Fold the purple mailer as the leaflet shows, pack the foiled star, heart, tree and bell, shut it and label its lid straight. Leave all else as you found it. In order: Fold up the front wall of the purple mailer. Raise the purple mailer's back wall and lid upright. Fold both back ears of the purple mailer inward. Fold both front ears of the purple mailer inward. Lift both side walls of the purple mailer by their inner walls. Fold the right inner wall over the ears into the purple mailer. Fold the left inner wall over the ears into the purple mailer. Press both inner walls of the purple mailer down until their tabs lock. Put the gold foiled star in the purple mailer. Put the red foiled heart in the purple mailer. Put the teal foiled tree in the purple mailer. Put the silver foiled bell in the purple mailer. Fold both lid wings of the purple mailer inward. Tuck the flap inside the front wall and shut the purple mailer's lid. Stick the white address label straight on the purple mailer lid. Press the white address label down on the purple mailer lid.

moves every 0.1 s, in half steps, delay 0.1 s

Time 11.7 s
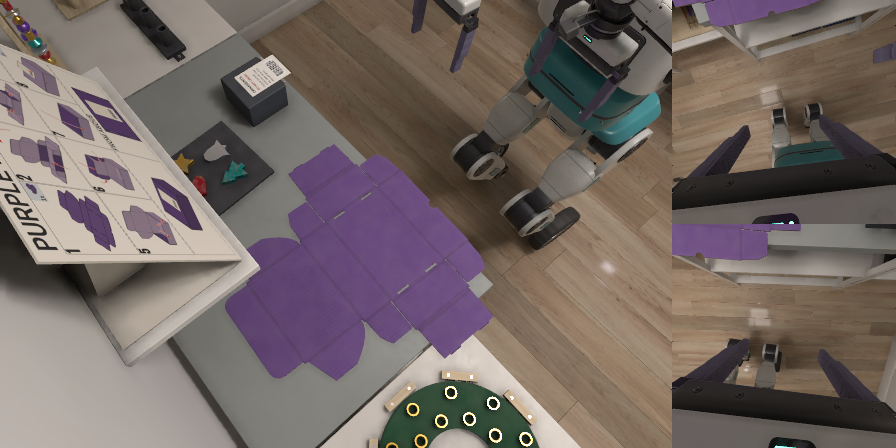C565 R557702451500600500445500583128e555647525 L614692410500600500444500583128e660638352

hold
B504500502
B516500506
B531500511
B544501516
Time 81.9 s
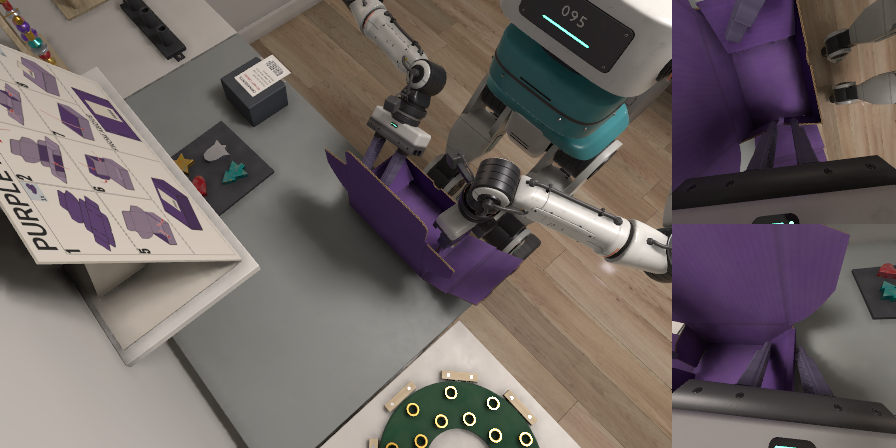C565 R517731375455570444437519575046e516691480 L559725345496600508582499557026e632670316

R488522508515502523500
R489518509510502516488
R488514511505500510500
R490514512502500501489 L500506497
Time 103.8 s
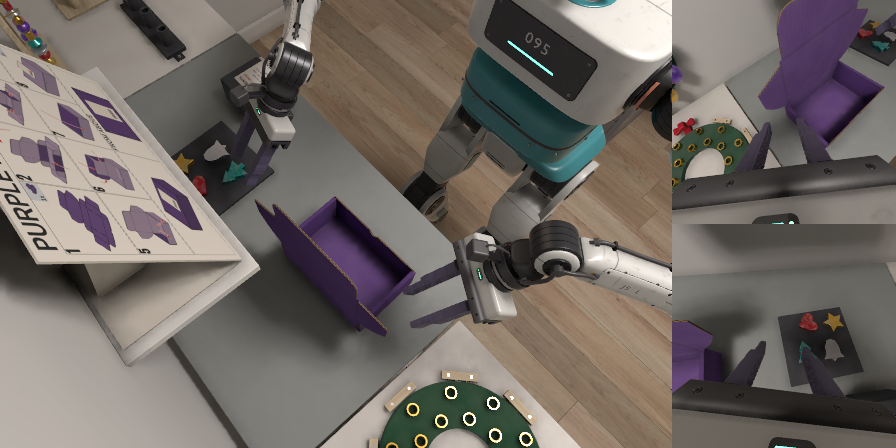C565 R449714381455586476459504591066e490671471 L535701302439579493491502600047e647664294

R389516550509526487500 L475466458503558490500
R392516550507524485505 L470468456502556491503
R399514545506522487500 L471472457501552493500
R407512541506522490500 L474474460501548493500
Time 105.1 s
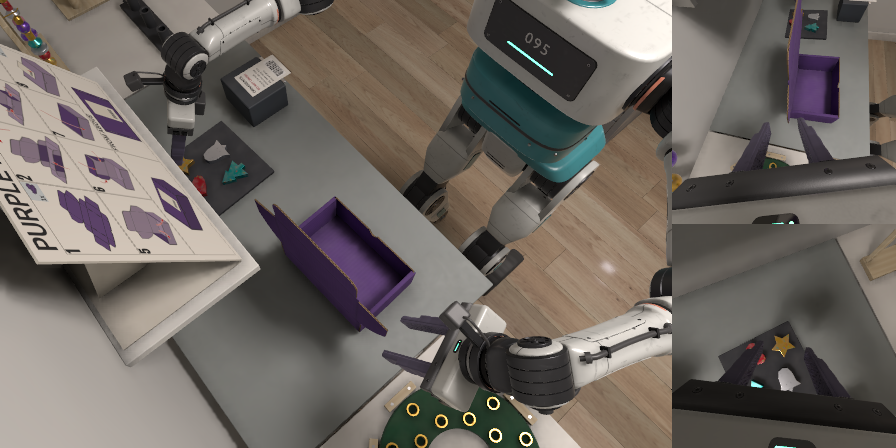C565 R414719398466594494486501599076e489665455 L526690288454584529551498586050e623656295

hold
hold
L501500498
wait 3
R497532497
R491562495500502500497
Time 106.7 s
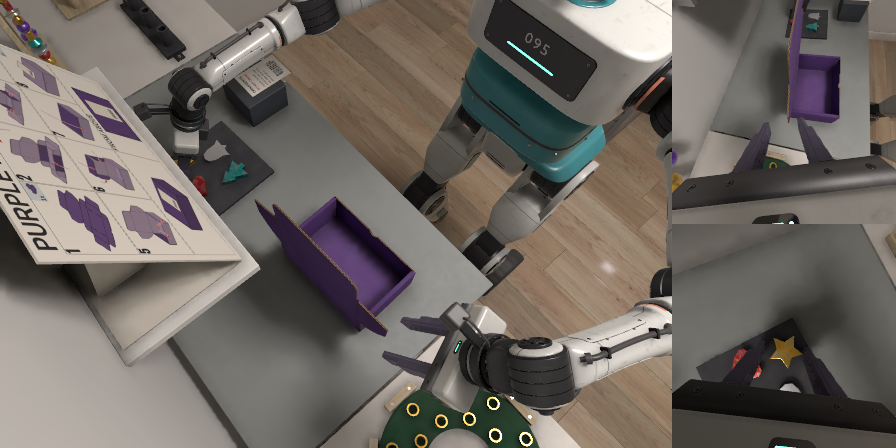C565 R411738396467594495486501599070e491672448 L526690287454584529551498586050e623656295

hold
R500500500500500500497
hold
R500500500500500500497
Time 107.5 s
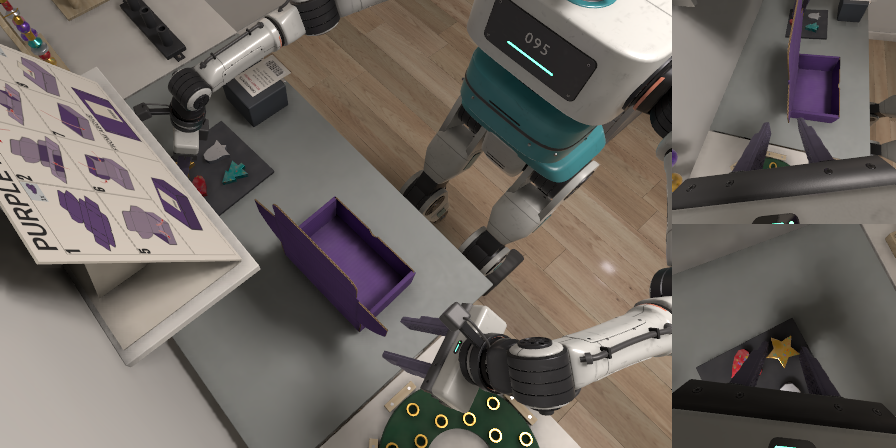C565 R411738396467594495486501599058e491672448 L526690287454584529551498586050e623656295

hold
R500500500500500500497
hold
R500496500
R500476500e497484510
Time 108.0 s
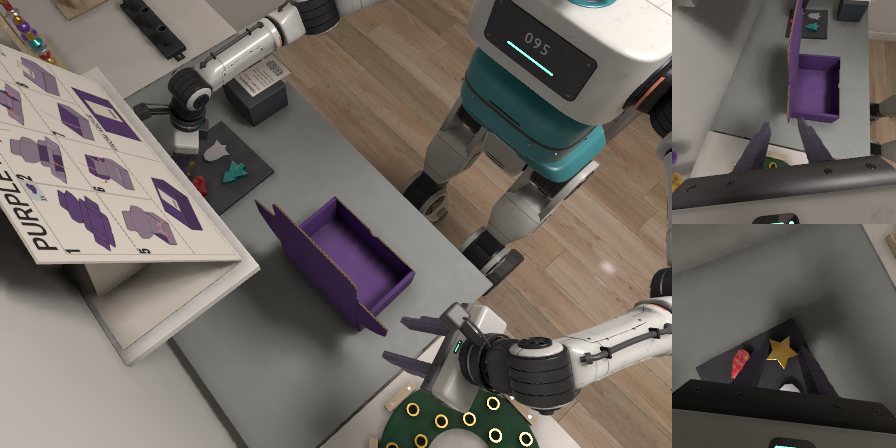C565 R411738396467594495486501599054e491672448 L526690287454584529551498586050e623656295

R500452500
R500442500
R501446498
R500468500
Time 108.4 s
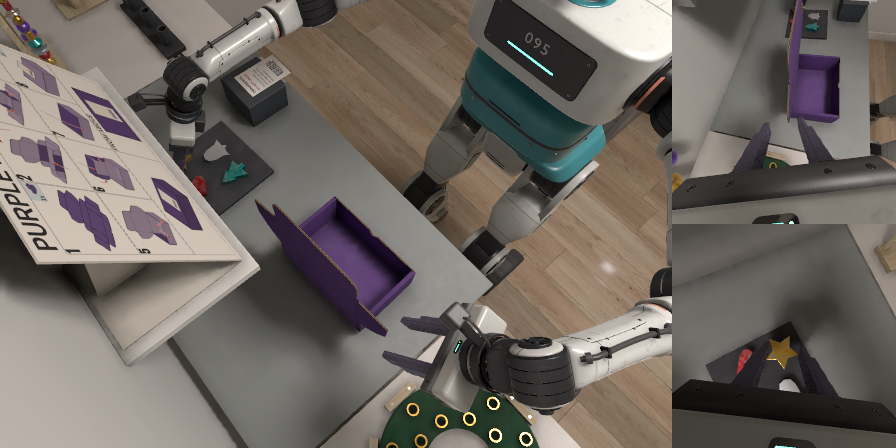C565 R411730396466594495486501599054e490667450 L526690287454584529551498586050e623656295

hold
hold
hold
R546488476500492500500
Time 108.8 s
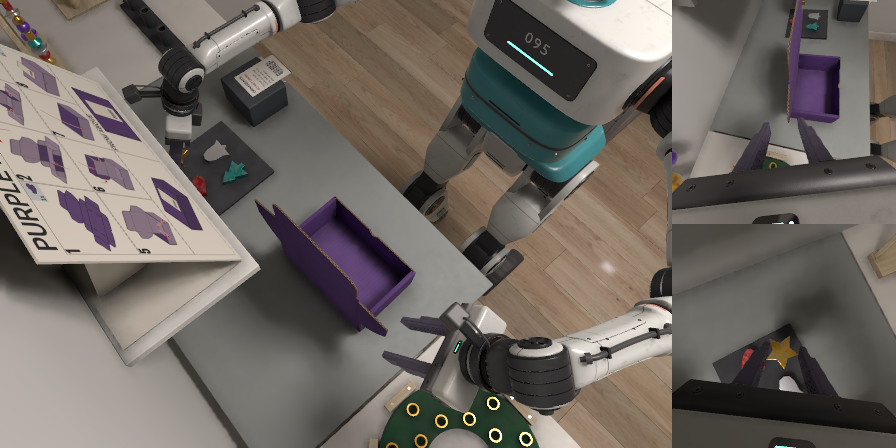C565 R411725396467594495486501599054e490666450 L526690287454584529551498586050e623656295

R593478453500486500500
R612474446500484500500
R613474444500482500500e499506520
R615474443500482500500e499500507
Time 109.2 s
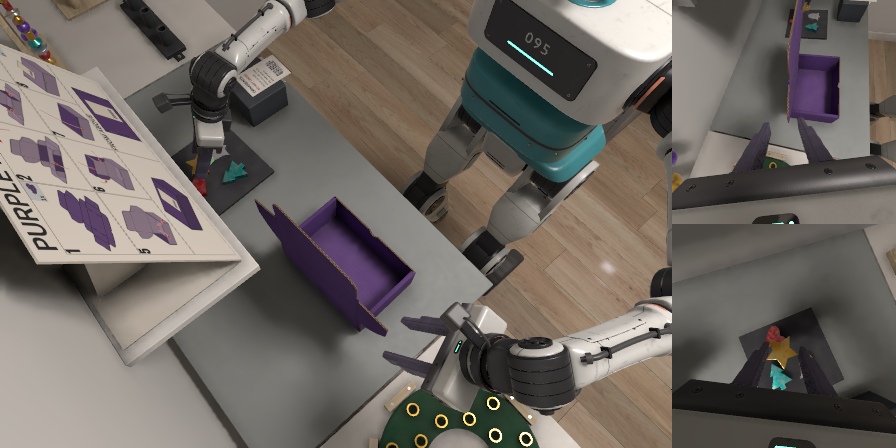C565 R430721387466594491476501597054e489669456 L526690287454584529551498586050e623656295

R617474442501482498500
R617474440501482498500
R616476438500480497500
R611482432500480497500
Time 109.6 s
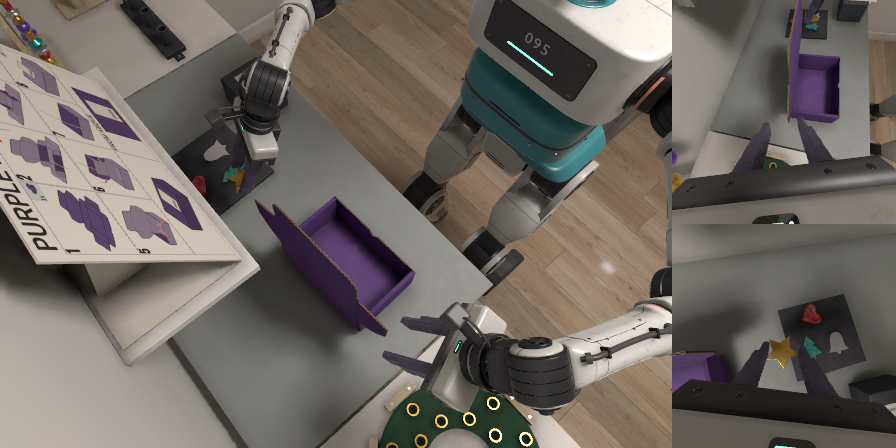C565 R455715374467594487463500593054e490669455 L526690287454584529551498586050e623656295

R607486423501482498500e511496438
R601492415500482500500
R596496409500482500500
R592502408501482498500
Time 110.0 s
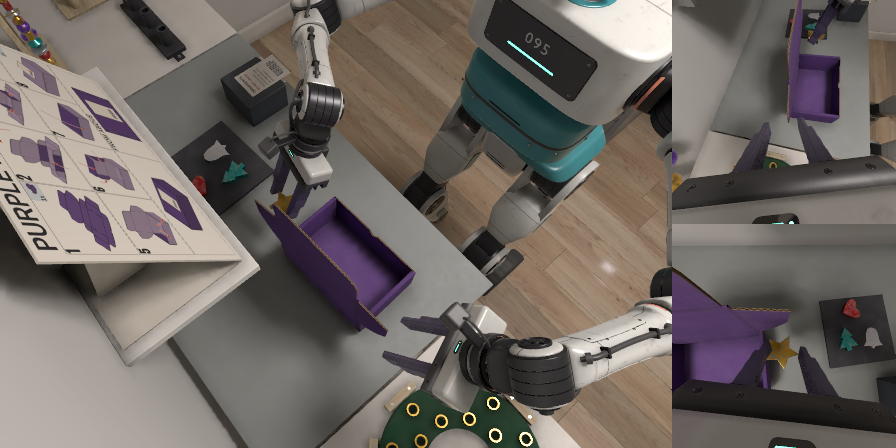C565 R477712356470594483450500587054e492669443 L526690287454584529551498586050e623656295

R592500408500482500500
R592500408498482499500e540490419
R592502408498482499500
R584520411500482500500
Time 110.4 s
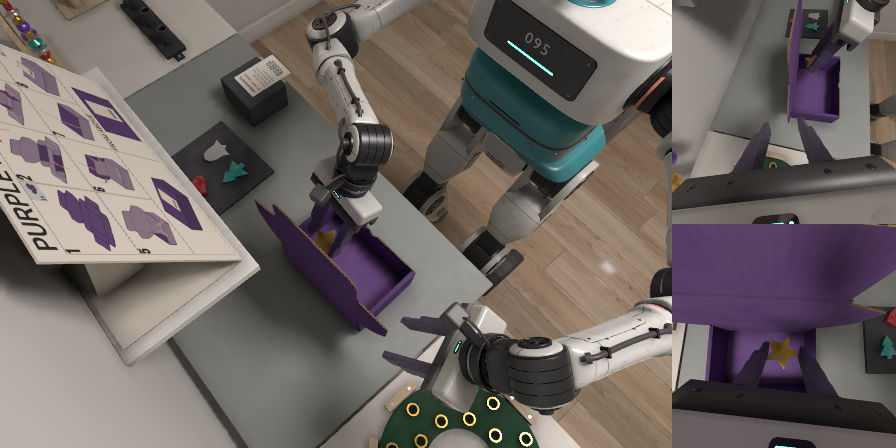C565 R498713336473594480439500579054e500668423 L526690287454584529551498586050e623656295

R570546418499484502500
R535582443497490500500
R503606469
R489600485
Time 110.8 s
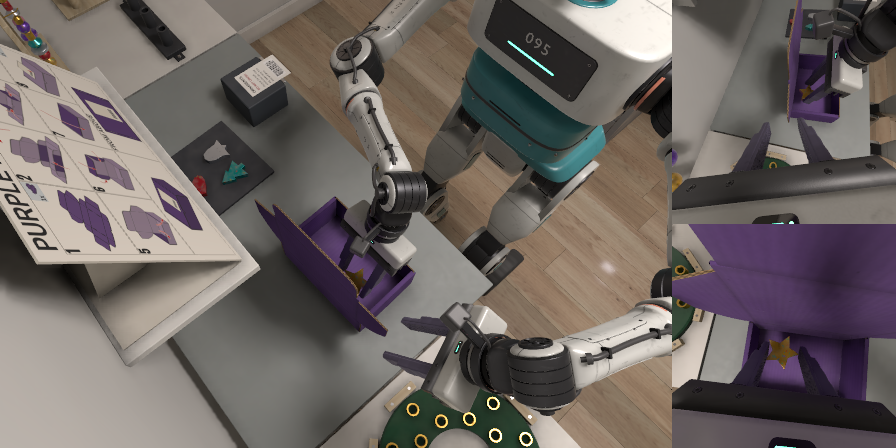C565 R509725321475594477432499573054e511671410 L526690287454584529551498586050e623656295

R489576491500500500513e510524503
R493542496e506512502
Re499506504
R499502502
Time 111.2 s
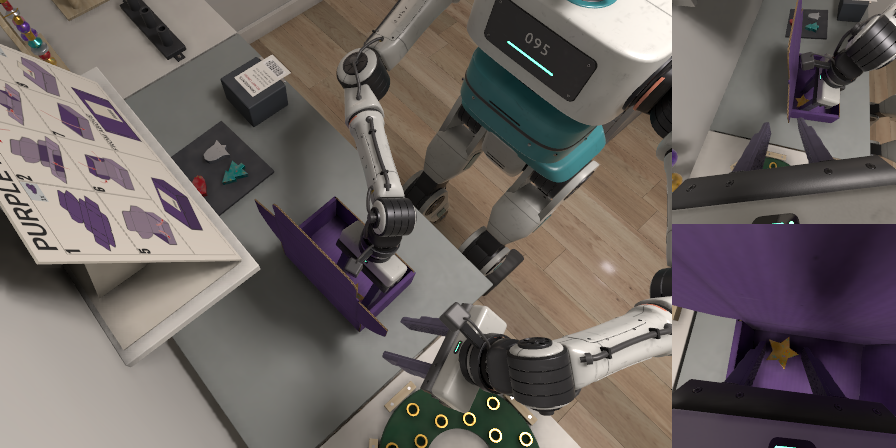C565 R508739319475594477432499573067e515677409 L526690287454584529551498586050e623656295

R499494502
R505452507
R511400515
R501382530e466450515
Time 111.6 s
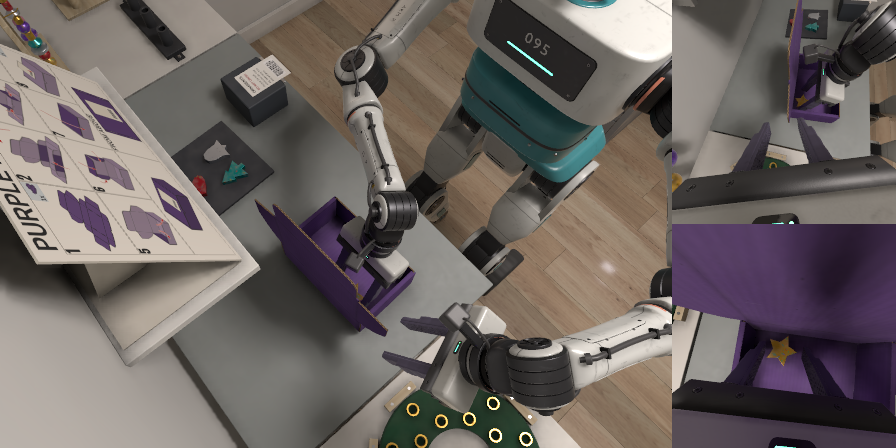C565 R508732320475594477432500573067e514676409 L526690287454584529551498586050e623656295

R481394547500502500500e457454529
R447432568e445478558
R422472586501504498503e441498578
R407494594501506498500e443506591
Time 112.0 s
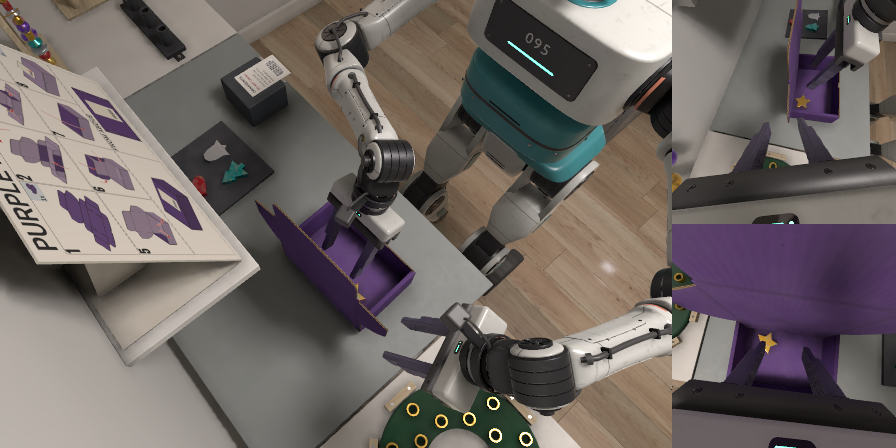C565 R501713332474594476433500574067e504668417 L526690287454584529551498586050e623656295

R407500594500506500500e451506595
R407502594502506501500
R407502594503506500500
R405502590501504498500
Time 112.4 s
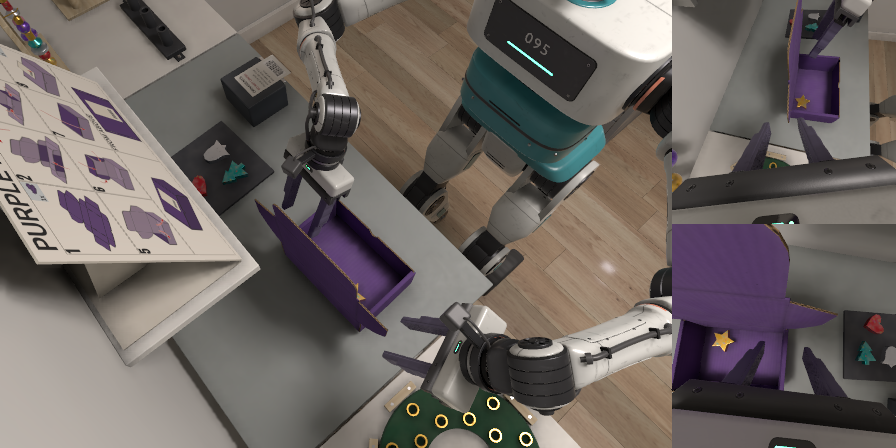C565 R481712353473594478436500577070e493669437 L526690287454584529551498586050e623656295

R403502586500504500500
R395508576502506501500
R387512564502506501503e493490549
R382516552500506500500e495490530
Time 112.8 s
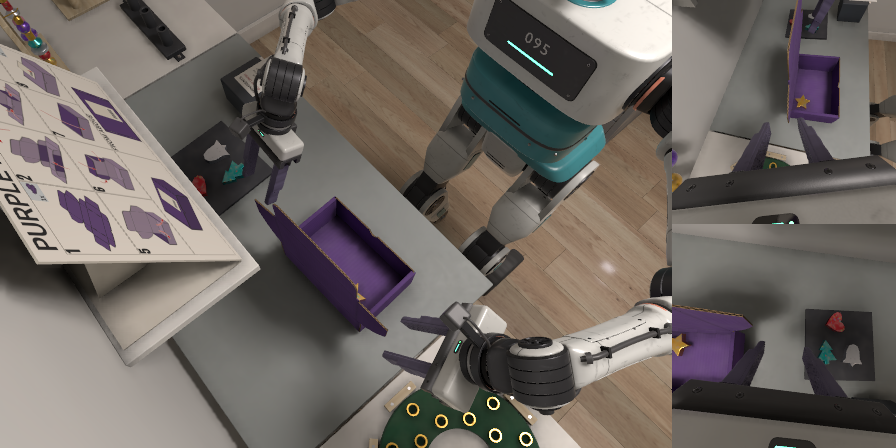C565 R459714371473594479439500579070e490669455 L526690287454584529551498586050e623656295

R379516547500506500500e497490513
R377518545500506500500
R383516542
R425510526500504503500
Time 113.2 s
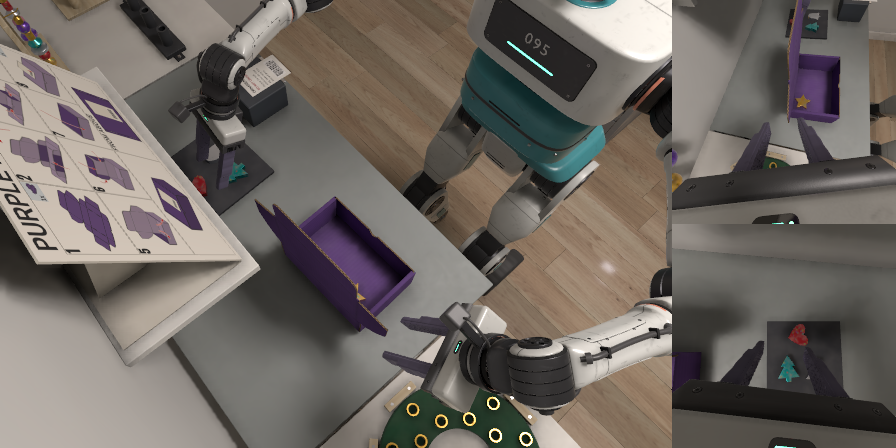C565 R432718382473594480442501582073e489667459 L526690287454584529551498586050e623656295

R475504508500502503500
R498498499
hold
hold
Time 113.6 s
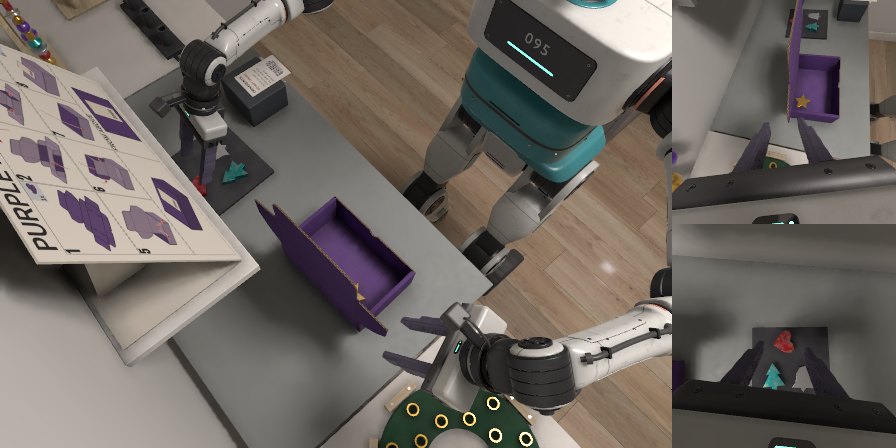C565 R426718384472594480443500582073e489666457 L526690287454584529551498586050e623656295

hold
R498500499
hold
R500500497
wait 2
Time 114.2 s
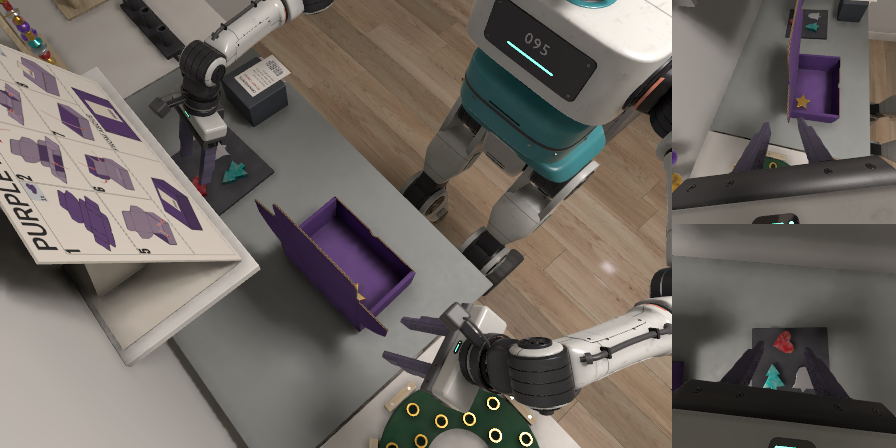C565 R426718384472594480443500582073e489666457 L526690287454584529551498586050e623656295

hold
R494532498
R491562495500500500497
R491570495
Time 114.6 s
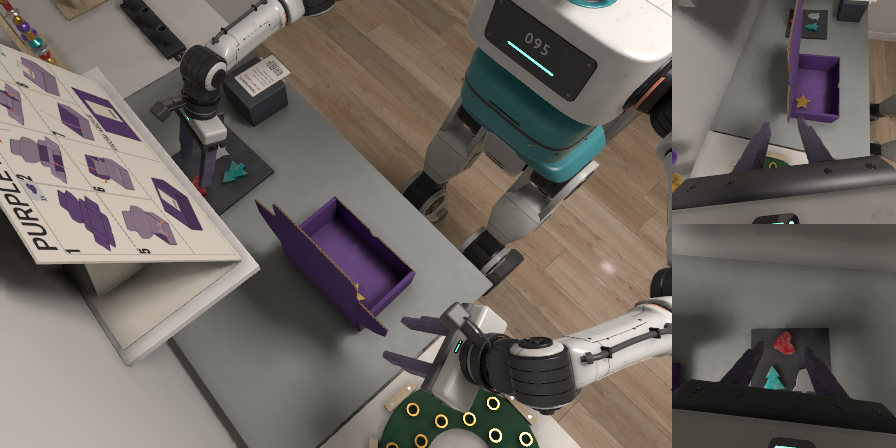C565 R425723383472594480443500582073e489667456 L526690287454584529551498586050e623656295

R491560495
R494552495500500500497
R494542495
R496524499
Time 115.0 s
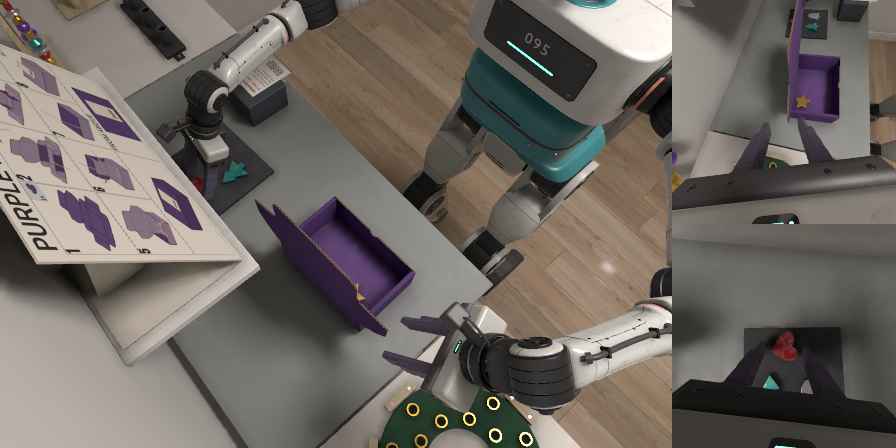C565 R424736382472594480443500582067e491673453 L526690287454584529551498586050e623656295

hold
hold
R500500500500500500497
hold
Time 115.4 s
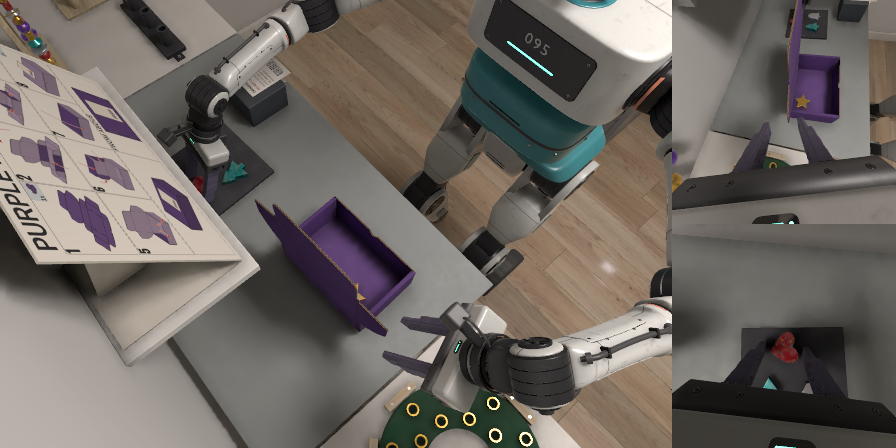C565 R423738382472594480443500582064e491674452 L526690287454584529551498586050e623656295

R500500500500500500497
hold
R500500500500500500497
hold
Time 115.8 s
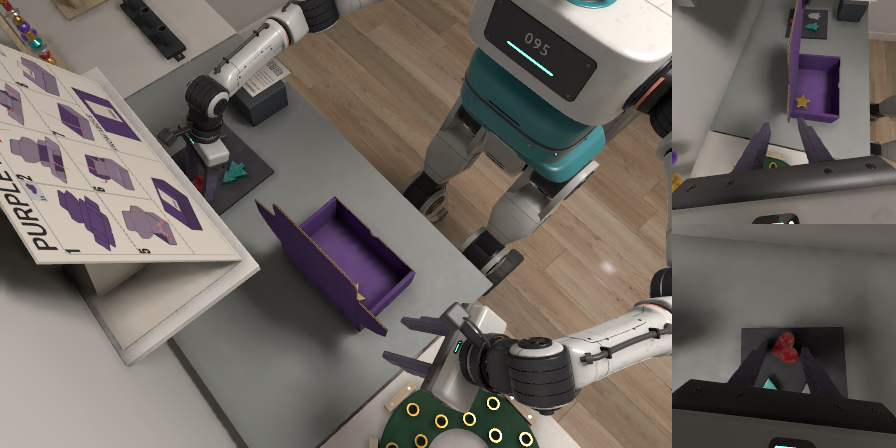C565 R423738382472594480443500582058e491674452 L526690287454584529551498586050e623656295

R500500500500500500497
hold
R500500500500500500497
hold
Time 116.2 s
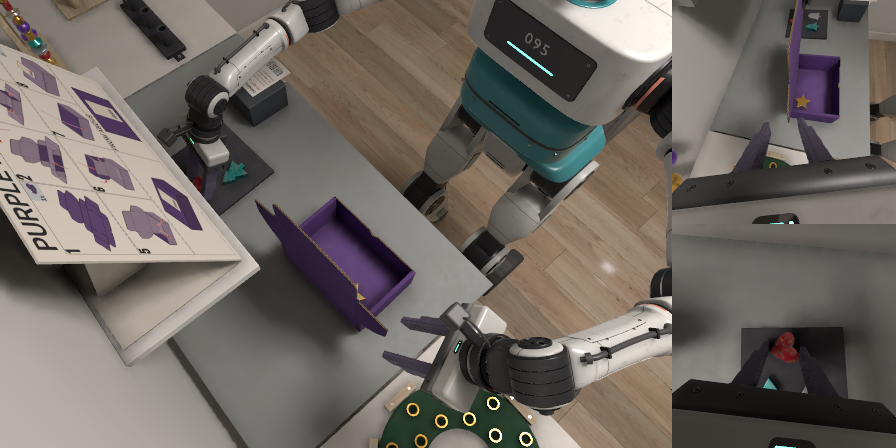C565 R423738382472594480443500582052e491674452 L526690287454584529551498586050e623656295

R500500500500500500497
hold
R500496500
R500476500
R500452500
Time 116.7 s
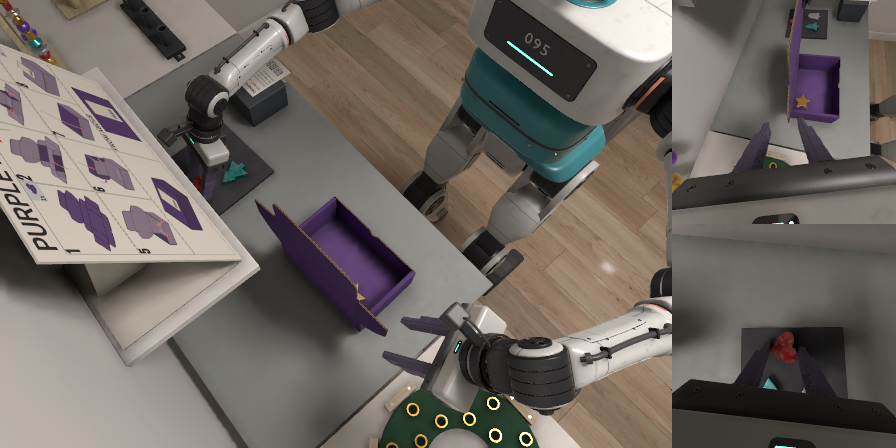C565 R423737382472594480443500582051e491674452 L526690287454584529551498586050e623656295

R500442500
R500446500e495472506
R500468500
R500490500
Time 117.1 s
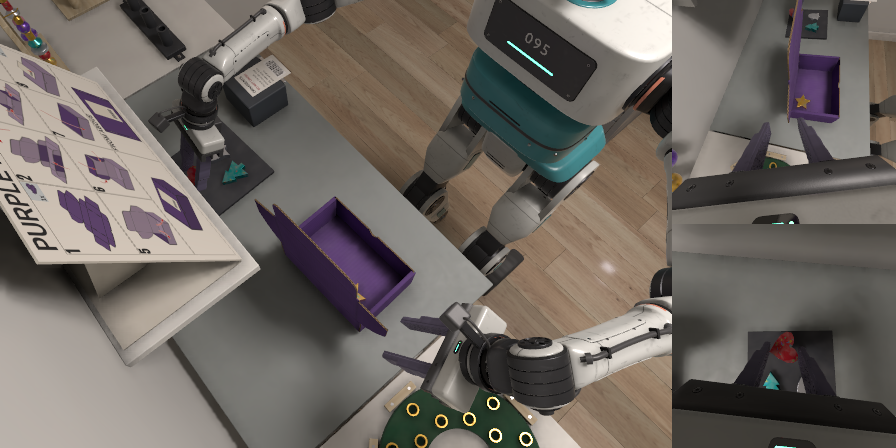C565 R423725382472594480443500582051e490669453 L526690287454584529551498586050e623656295

hold
hold
R549486486500498500500
R596472474500496500500
